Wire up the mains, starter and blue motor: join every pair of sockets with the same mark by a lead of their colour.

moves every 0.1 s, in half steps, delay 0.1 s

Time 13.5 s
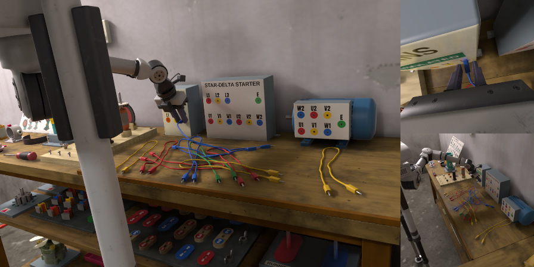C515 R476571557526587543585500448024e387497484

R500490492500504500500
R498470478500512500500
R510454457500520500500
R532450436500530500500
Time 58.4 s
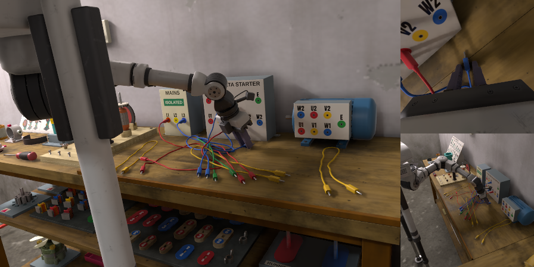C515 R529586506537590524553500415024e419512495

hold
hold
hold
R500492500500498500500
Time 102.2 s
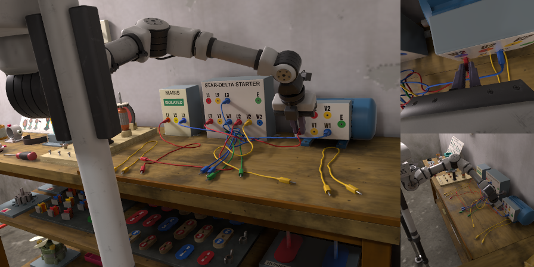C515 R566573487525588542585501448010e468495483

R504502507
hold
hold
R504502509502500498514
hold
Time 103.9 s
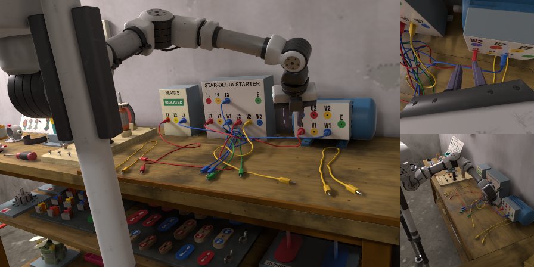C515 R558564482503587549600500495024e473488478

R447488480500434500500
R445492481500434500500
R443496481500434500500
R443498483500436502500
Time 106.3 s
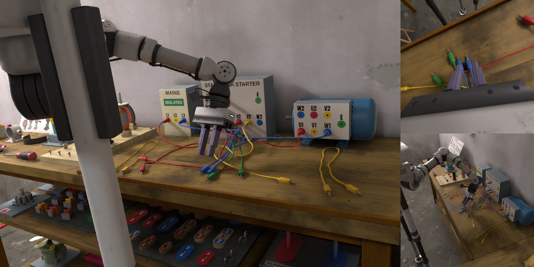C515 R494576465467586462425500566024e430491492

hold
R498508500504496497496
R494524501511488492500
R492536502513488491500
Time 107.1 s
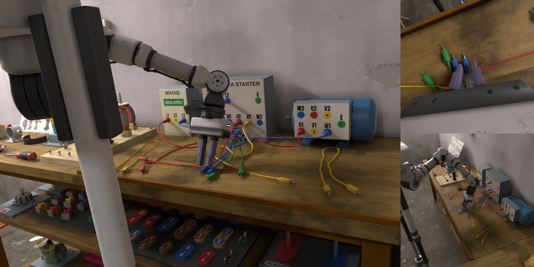C515 R493584465474590465420500560020e426493493

R500506500
R500502500
hold
R500500500500500500480
hold
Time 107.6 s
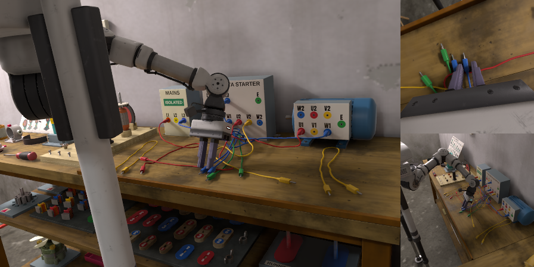C515 R493585465474590465420500560020e427494493

hold
hold
hold
hold
R500490500500504500500
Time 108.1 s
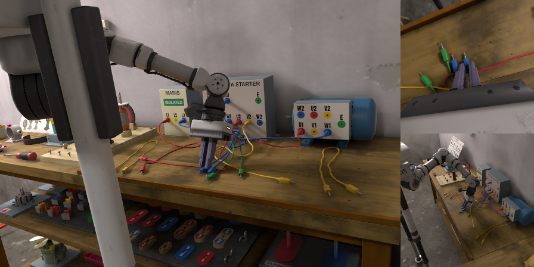C515 R493585465474590465420500560010e427494493

R500476500500510500500
R500464500500516500500
R500460500500524500500
R500462498500528500500
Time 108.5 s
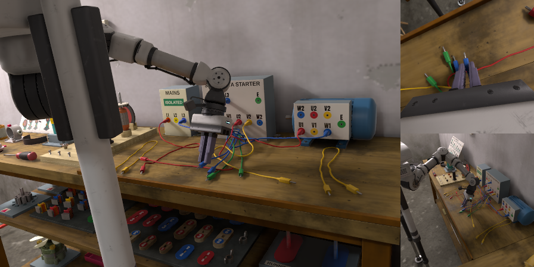C515 R493579465471590469427500569010e427490492

R500466498500530500500
R500474500500522500500
hold
R500496500
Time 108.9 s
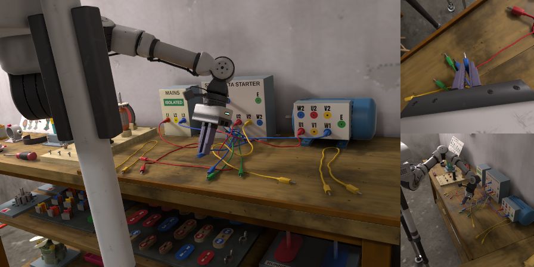C515 R493574465466590474438500579010e429488491

R500500500500502500500
hold
hold
R513486502498516500500
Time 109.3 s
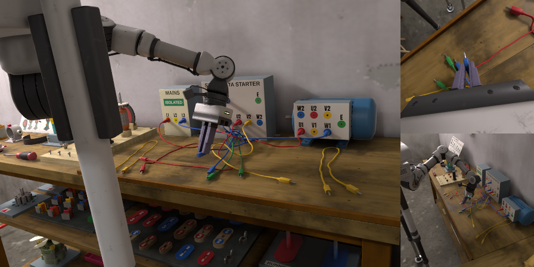C515 R493574465466590474439500579010e429488491

R526472505498532502500
R538462506500546502500
R543462510500554502500
R549462510500562502500
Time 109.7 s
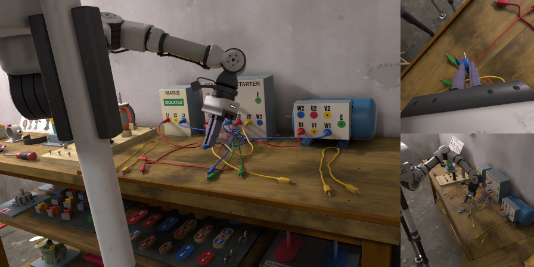C515 R499567466459590484465500594010e439486490

R555464511498564502500
R560468512500566502500
R560472512500566502500
R560474512500566502500
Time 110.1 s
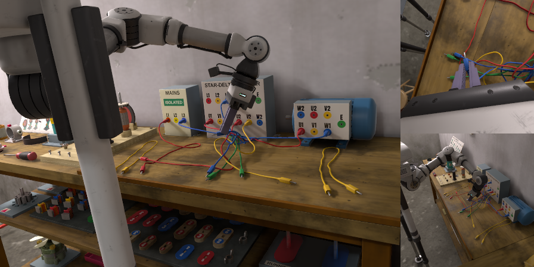C515 R511561469455589505510500599010e452485486

R562474514500566502500
R562476514500566502500
R562478514502566502500
R564482513502566500500
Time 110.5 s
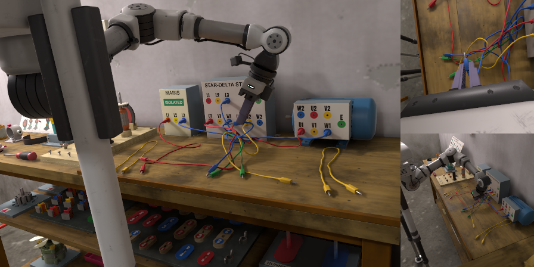C515 R524556472460588525554500584010e462484482

R564482513502566500500
R564484513500566502500
R564486511502568502500
R562490514502568500500
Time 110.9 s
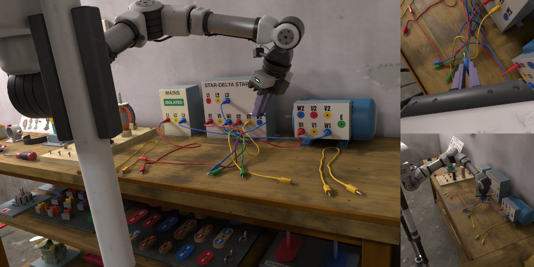C515 R537552475475588541586500550010e467483479

R560492514502566500500
R558498515502566500500
R558504513502566500500e494518511
R552510514502566500500e486534521
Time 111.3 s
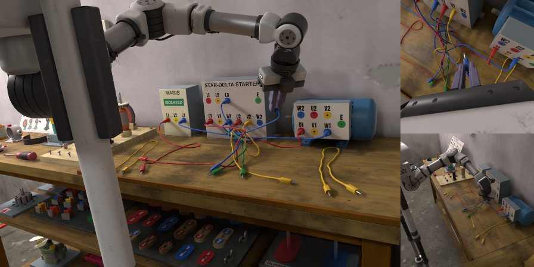C515 R549552477497587549600500506010e467484479

R548518515502564500500e482534522
R542526514502562500500
R535532511502556500500
R522538510500548500500
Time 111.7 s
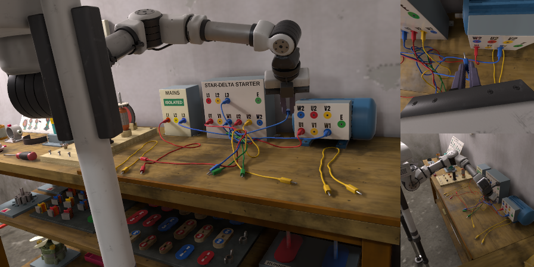C515 R558557480518586547593500463010e464489483

R514538507500536500500
R507526503500520498500
hold
hold
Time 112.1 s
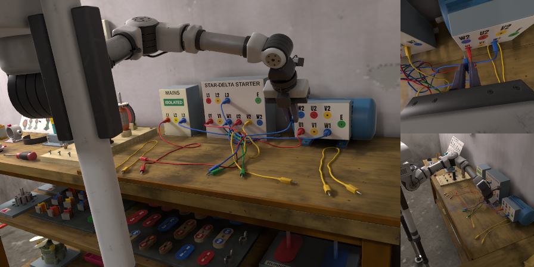C515 R560562481527586543585500448010e461492485

R500498500500500500500
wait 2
R509498504502500500500
R518494510504500499500
R521494514504500497500
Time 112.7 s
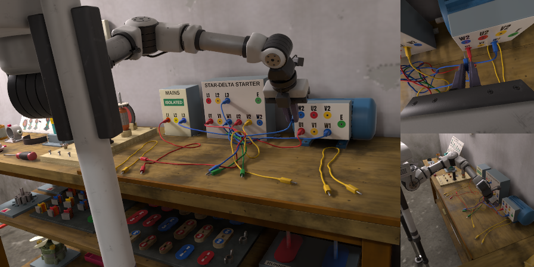C515 R560562481527586543585500447010e461492485

R517496513
R510498510
R508500509
R506500509
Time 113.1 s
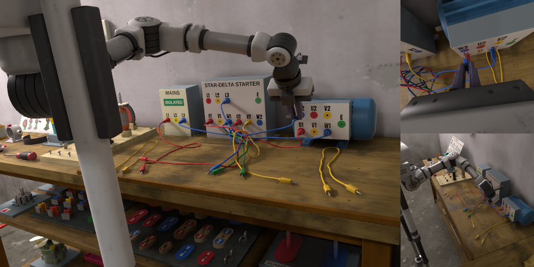C515 R564561484528585545585500447010e463493485

R506500511
R509498514502500500500
R510498518
R510500520
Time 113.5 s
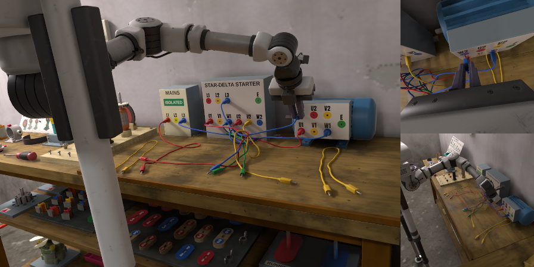C515 R565561485528585544585500447010e464493484

R511500522504500497500
R513500526
R514502528
R514502528
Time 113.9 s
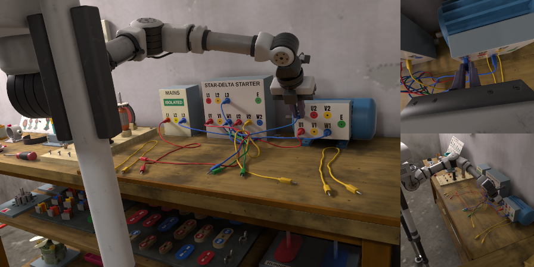C515 R566561487527586544585500447010e465494484

R513502526507498494500
R510502520507498494500
R504500511505500495500
R504500509
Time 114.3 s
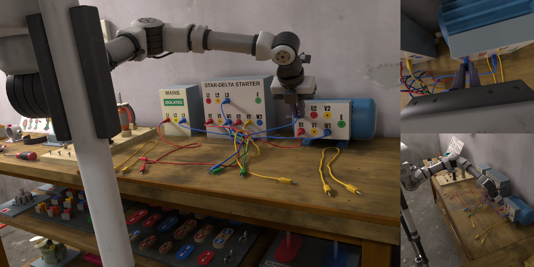C515 R566561487527586544585501447010e465494484

R504500509
R504500509504498497500
hold
R504500509504498497514
hold
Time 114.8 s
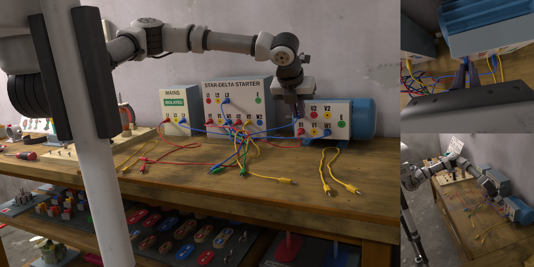C515 R566561487527585544585500447010e464494484

hold
hold
R500498500
R492486491500490500500
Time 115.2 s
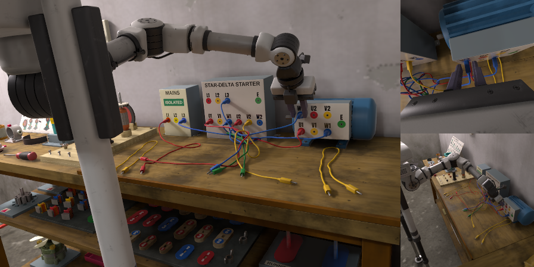C515 R567561488528585545585500448024e465494484

R484472483500474500500
R474466473500458500500
R467466470500448500500
R457474468498442500500
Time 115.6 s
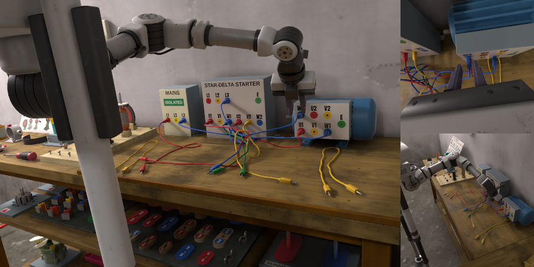C515 R564556485520585549592500462024e467491482

R451480469498436500500
R445490472498434500500
R444498475498434500500
R440506478498434500500
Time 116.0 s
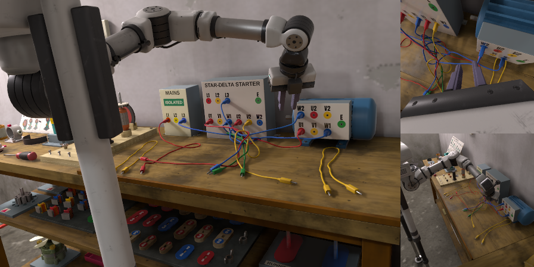C515 R553552479495585552599500510024e472488478

R438510478500434500500
R438516478500434500500
R439520480498432500500e498492498
R437522482498432500500
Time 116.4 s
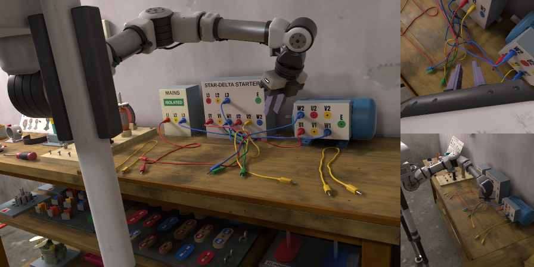C515 R540555474472586544584499554024e472489478

R437522482500434500500
R435526481500434500500
R435528483498432500500
R435530483498432498500
